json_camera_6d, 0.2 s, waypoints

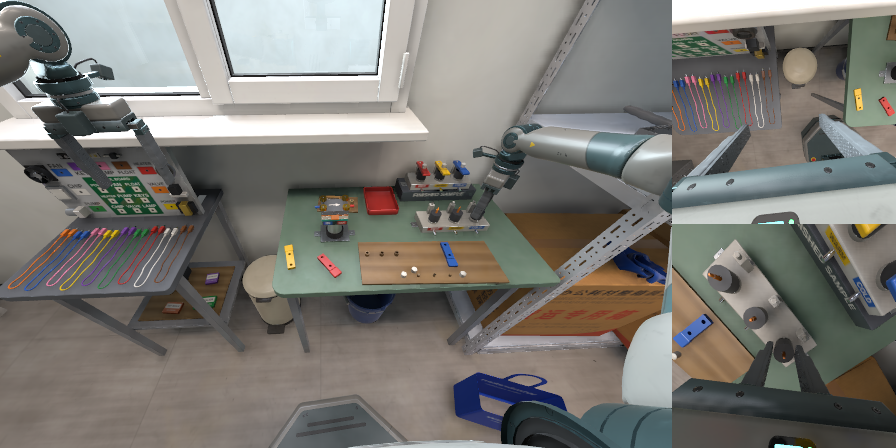R 495 -43 778, 0 71 71, 70 -50 50, 40. L -460 -101 517, 0 71 71, 99 -8 9, 128. Base. Camera 587, 0 -71 -71
{"right": {"position": [0.495, -0.043, 0.778], "rotation": [-0.712, -0.495, 0.497, 0.702, -0.503, 0.504], "gripper": 0.040}, "left": {"position": [-0.460, -0.101, 0.517], "rotation": [-0.120, -0.701, 0.703, 0.993, -0.084, 0.086], "gripper": 0.128}, "base": [0.000, 0.000, 0.000]}

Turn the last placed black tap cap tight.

{"right": {"position": [0.495, -0.042, 0.777], "rotation": [-0.990, -0.099, 0.100, 0.141, -0.699, 0.701], "gripper": 0.040}, "left": {"position": [-0.460, -0.101, 0.517], "rotation": [-0.120, -0.701, 0.703, 0.993, -0.084, 0.085], "gripper": 0.128}, "base": [0.000, 0.000, 0.000]}
